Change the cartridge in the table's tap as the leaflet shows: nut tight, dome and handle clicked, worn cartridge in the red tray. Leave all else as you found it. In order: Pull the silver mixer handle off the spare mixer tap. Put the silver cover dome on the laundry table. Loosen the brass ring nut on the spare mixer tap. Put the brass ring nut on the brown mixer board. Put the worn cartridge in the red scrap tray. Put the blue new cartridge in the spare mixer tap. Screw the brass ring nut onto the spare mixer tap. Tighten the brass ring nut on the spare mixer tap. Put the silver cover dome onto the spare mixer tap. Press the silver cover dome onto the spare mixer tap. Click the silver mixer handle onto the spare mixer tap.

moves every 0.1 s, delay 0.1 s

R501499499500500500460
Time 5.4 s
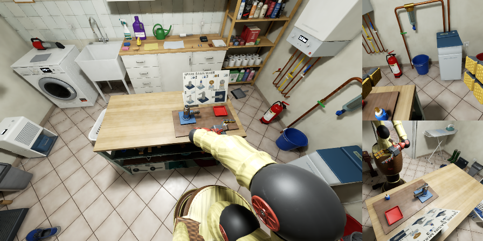C554 R586652341593528523520514403132e546558256

R496499503503501502460
R488499509506502504460
R478498519512505508500
R470498528520508512500
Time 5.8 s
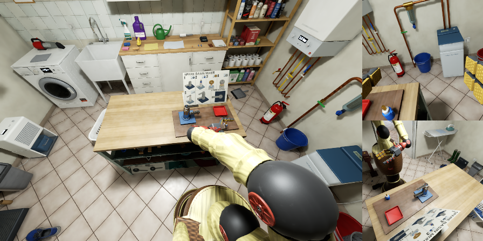C554 R581652346592531522514525404130e544559259

R465499532525511516460
R464499532529513519460
R465498531530515520460
R467498529530517519460
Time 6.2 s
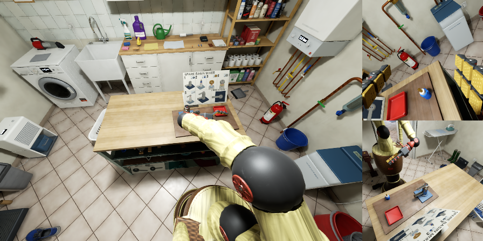C554 R565652360587545519485561422098e540562267

R469499528530518519468
R470499528529520519500
R470498526528521519500
R471498526527522519500
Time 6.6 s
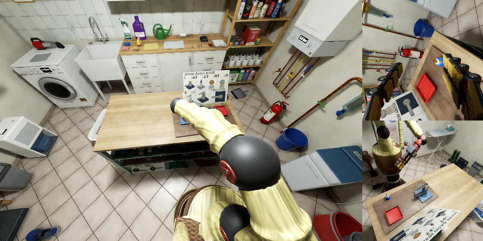C554 R552652372578560517448578464066e536565274

R472498525526524519500
R472498525525526518500
R472498526524527517500
R471499526523528517500
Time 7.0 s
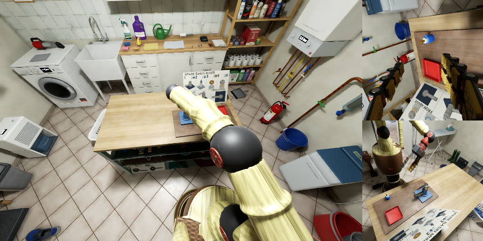C554 R539652384567573513426565516066e533568283

R471498526522529517500
R471498526521530517500
R469498527519531517500
R467498529518532516500
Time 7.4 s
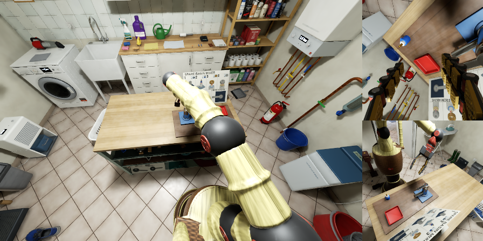C554 R525653396553584510433535565066e529573294

R466499531517533515500
R464502533515533515500
R467508532512529513500
R472516528509525511500
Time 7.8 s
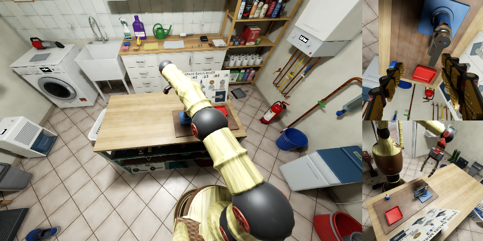C554 R509655411538592505472506596066e523581308

R482520519507518508500
R493519510504509504500
R501512502502503502500
hold
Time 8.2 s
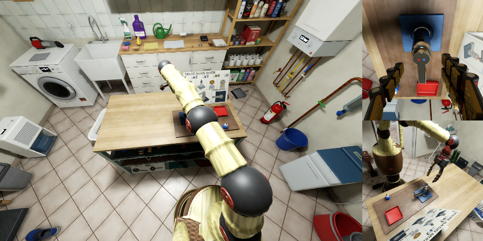C555 R505663415534594504485501599066e521588314

hold
hold
hold
hold
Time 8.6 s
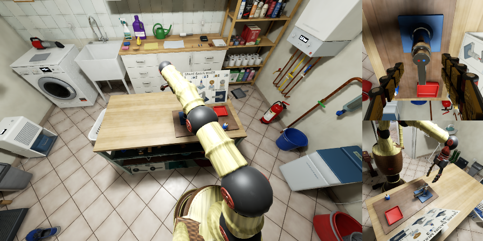C554 R505663416534594505484500599066e521588314

hold
R502497497
hold
hold
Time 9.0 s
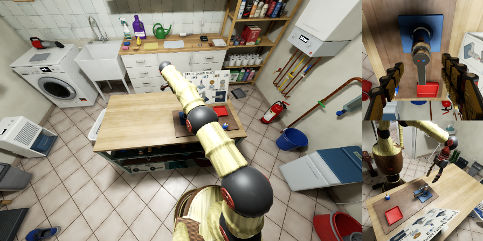C554 R505663415534594505484500599066e522587314

Re498514504
hold
R502498498
R507505498
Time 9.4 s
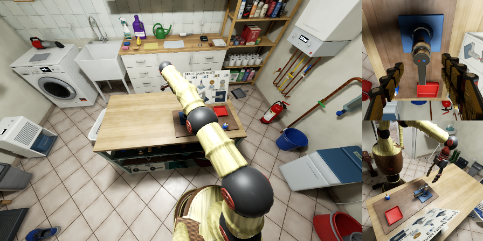C554 R506663415534594505484500599066e522589314

R513514499501501500500
R516522499
R515524500500501500500
R512522499
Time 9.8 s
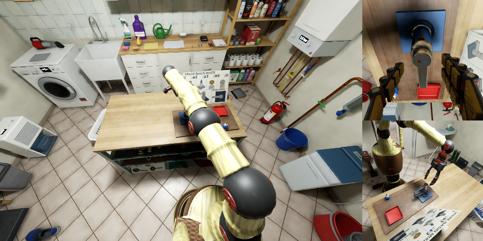C554 R511672416534594505486500599066e524591314

R508517499
R505510499
R504506498
R503503498
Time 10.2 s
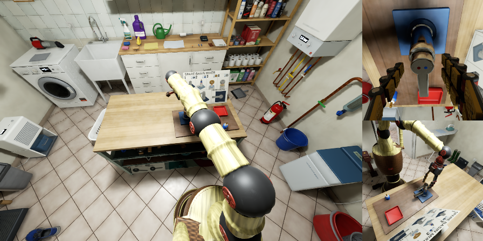C554 R513678416534594504486500599066e525593314

hold
hold
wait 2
R501498498500500501460
R501498498500501501460
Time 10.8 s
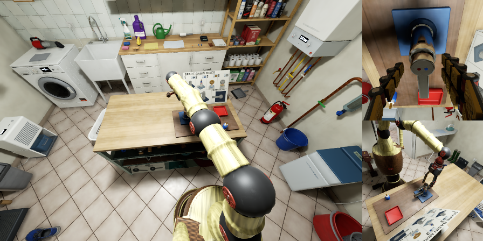C554 R514679416534594504486500599066e525593314

R501498498501501500460
R501498499
R501497499500499500460
R501497499500499500460
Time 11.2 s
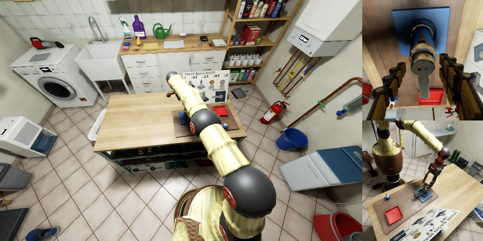C554 R514679416534594505487500599051e525593314

R501498498500500500460
R501498498500500500490
R501498498500500500490
R501499498500500500490
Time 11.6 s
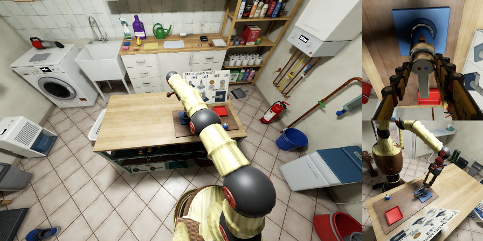C554 R514678416534594505486500599041e525592314

R501498498
R501494498
R501490498
R501481498
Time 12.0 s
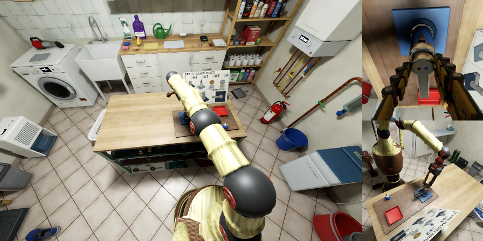C555 R514678415534594505486500599040e525592314

R502475498
R511474495500499500500
R522474492500496500500
R536480488500488501500
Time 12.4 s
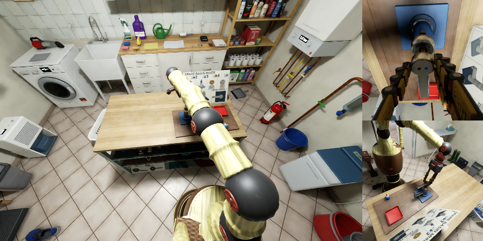C554 R517669415534594505484500599040e528585310

R546490484499480502500
R551497482498474503500
R550499483498471502500
R547504485498469502500
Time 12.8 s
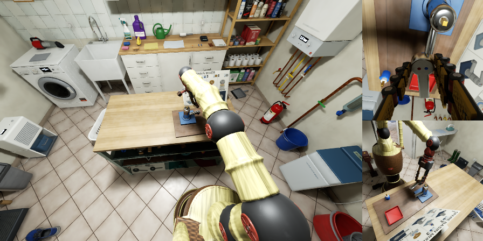C554 R535666409527595514454500589040e540575296

R542511486498468502500
R535522488498468501500
R526533490497468501500
R515543494497468501500
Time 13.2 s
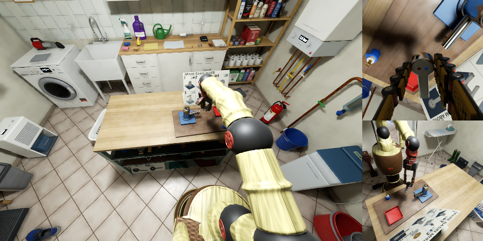C554 R552673404515596522418500558040e548573290

R506548497497468501500
R502550498498471500500
R501550498498475500500
R501543498499482500500
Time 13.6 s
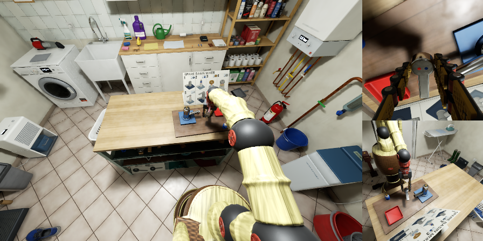C554 R554695403504598521401501517040e552580295

R500534498500489501500
R500523498
R500516498
R500509499
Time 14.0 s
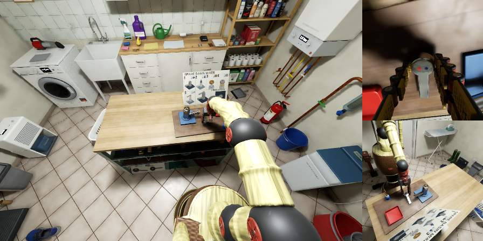C554 R554709402500598521400500503040e552585299

R500506499
hold
hold
R501498499
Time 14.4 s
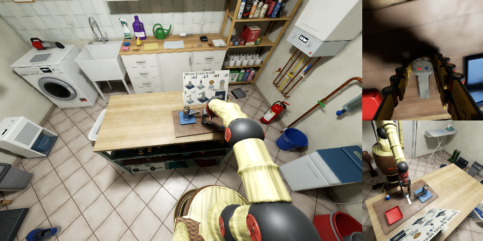C554 R554711403500598521400500503040e552586300

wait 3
R501498499500500500530
R501499499
hold
hold
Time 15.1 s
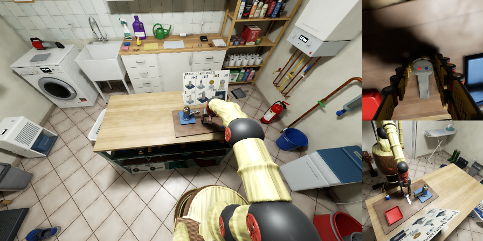C554 R554711403500598521400500503040e552586300

hold
hold
hold
hold
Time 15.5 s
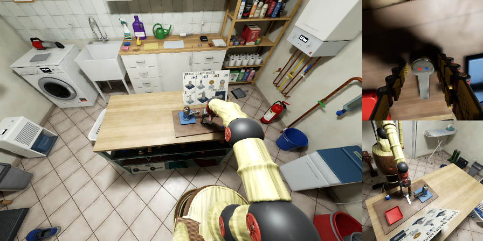C554 R554711403500598521400500503060e552586300

hold
hold
hold
R500489498501499500500
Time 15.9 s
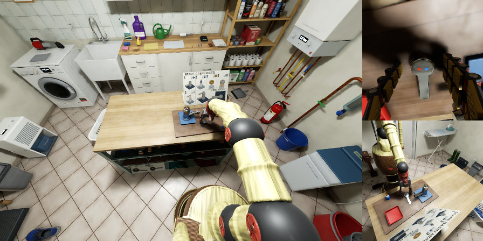C554 R554711403500598521400500503071e552586300

R500475498501498500500
R501460498502497500500
R501452498502497500500
R500448499502496500500
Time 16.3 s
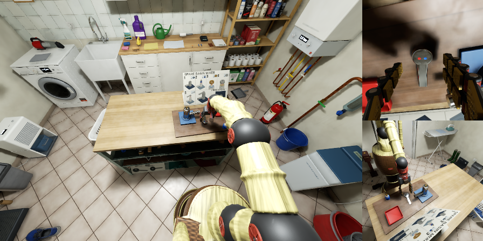C554 R554697402500597523400500499071e552579294

R500447500501495500500
R494450501502495500500e499485490
R485452503502495500500e496488491
R472461504502495500500e492492497
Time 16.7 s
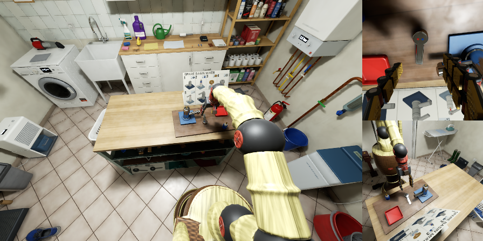C554 R551676403498596526400500492071e551570287

R461472507502494501500e489496502
R454486508502494501500e486501508
R451494509503495501500e485504510
R453498508503496501500e485505511
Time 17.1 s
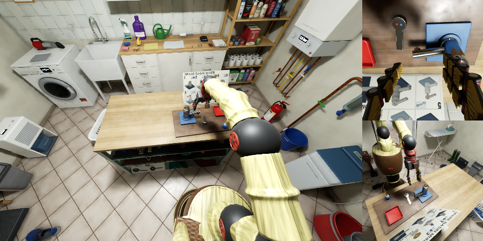C554 R532669408495595529401500484071e546569288

R457499506502497501500e485506511
R466500505502497501500e488507512
R477503503e491507511
R488503501e495506509
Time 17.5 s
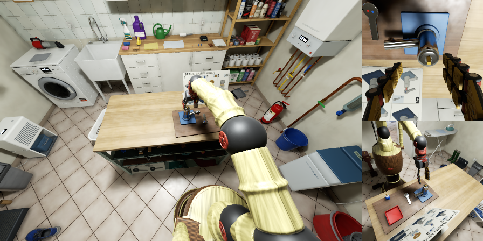C554 R517670410494595531402500480071e541571290

R496500499e498504506
Re499503505
hold
R501498499
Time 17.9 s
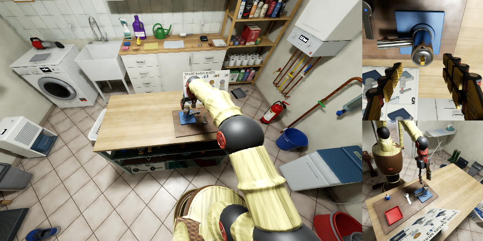C554 R515670410493595531402500480071e541571291

R501506501
R500519505
R500527507
R500525507
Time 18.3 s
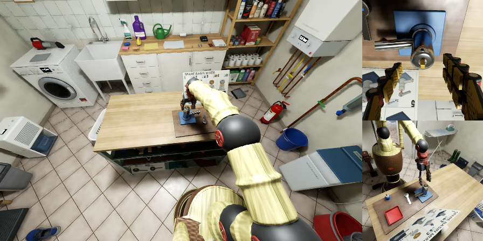C554 R515678413493595531402500480071e540575295

R500518505
R500511502
R500505500
hold
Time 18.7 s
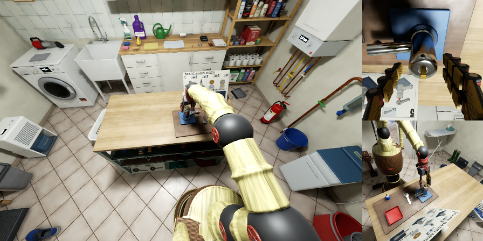C554 R515684414493595531402500480071e539577297

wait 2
R501498499500500500460
R501498499500500500460
R501498499500500500460
hold
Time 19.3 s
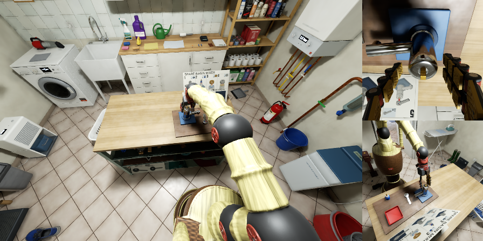C554 R515684414493595531402500480068e539578297

R501498498500500500460
R501498498500500500460
R501498499500500500460
R501498499500500500490
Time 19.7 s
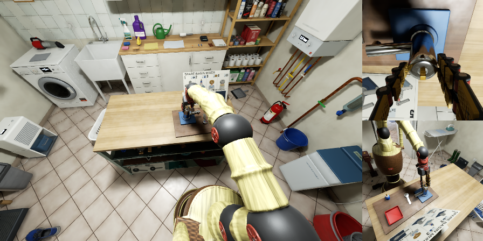C554 R515684414494595531402500480051e539578298

R501498499500500500490
R501498498500500500490
R501497498
R501492499
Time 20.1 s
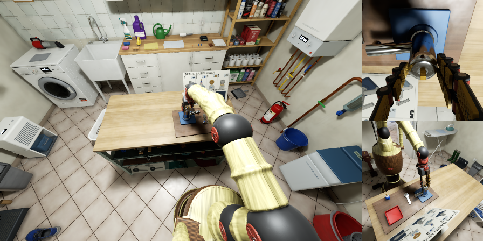C554 R515684414494595531402500480050e539577297

R501486499
R501481498
R498475498
R489469496
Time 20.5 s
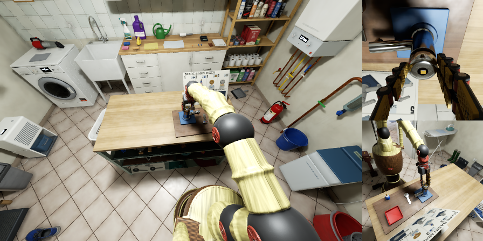C554 R515679414494595531402500480050e540574296

R477469494500499500500
R463481490500498500500
R453493489500496500500
R450499488500495500500
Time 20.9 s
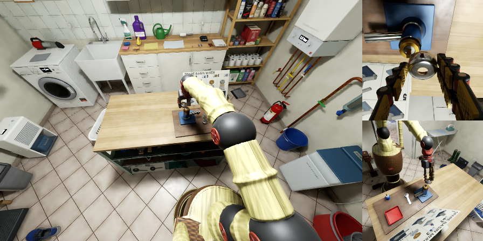C554 R502669412493595531403500478050e534572294

R450500488500495501500
R451503488500494501500
R455512488500494501500
R463526490500494501500
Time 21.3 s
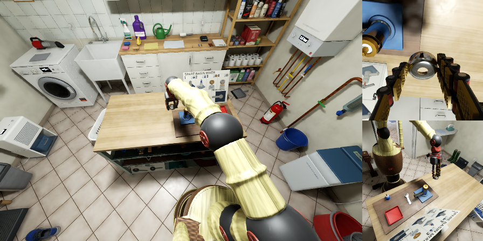C554 R479672407491595530405501469050e527573295

R474538493500493501500
R487546496501493501500
R496549498501494501500
R501551498501495501500
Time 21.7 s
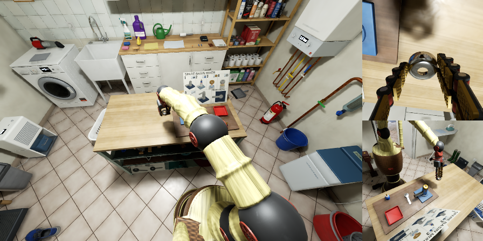C554 R471689405488595529408500461050e522581299

R502549498501496501500
R502541498
R502532499500499500500
R502522499
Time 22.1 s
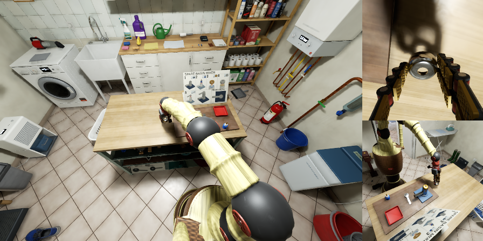C554 R471708405486595529410500457050e520590304

R501514499
R501508498
R501505498
hold
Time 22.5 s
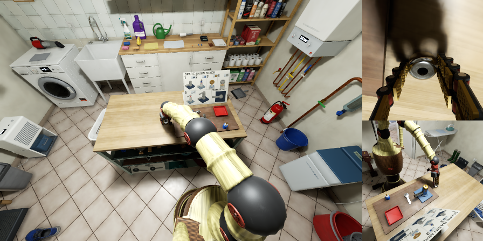C554 R471715405486595528410500457050e520592305

hold
R501499499500500500513
hold
hold
hold
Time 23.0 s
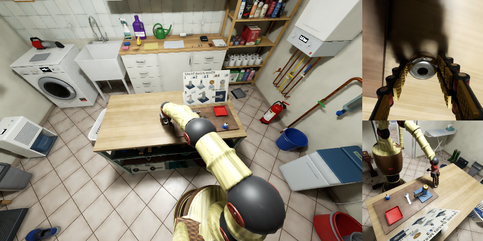C554 R471715405486595528410500456051e519593305

hold
R501498499
R501494499
R501481499500501500500
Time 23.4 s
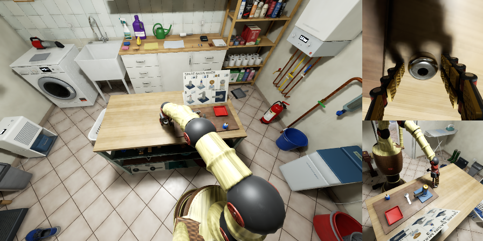C554 R471716405486595528410500456063e520592305

R501465499500504500500
R501453498498511500500
R502449498496519499500
R502447499494525498500
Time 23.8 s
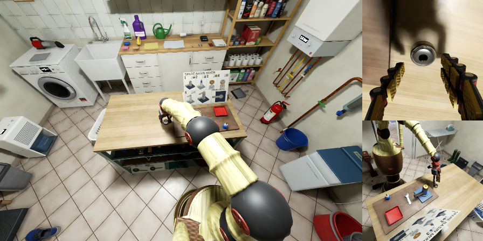C554 R471701405489595528406499467063e520584302

R503448499493529498500
R508452501493531499500
R515457502493531500500
R526464505493531501500
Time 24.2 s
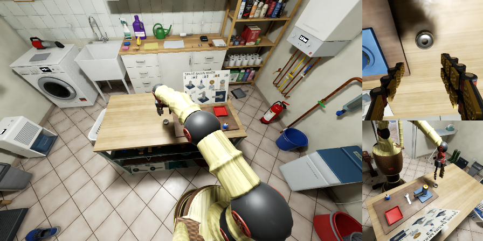C554 R473680405502598521400500509063e519577303

R535474507493532502500
R542485509493532503500
R545493510493531503500
R547497510494530503500
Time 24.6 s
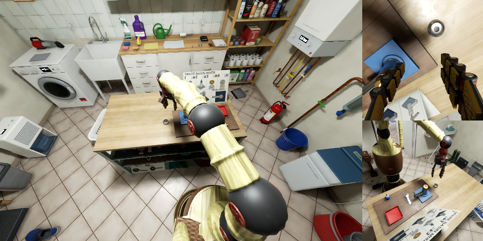C554 R488671409505599509415499553063e525576309

R548498511495528504500
R546498510497524504500
R542499508498519503500
R531500506499512501500
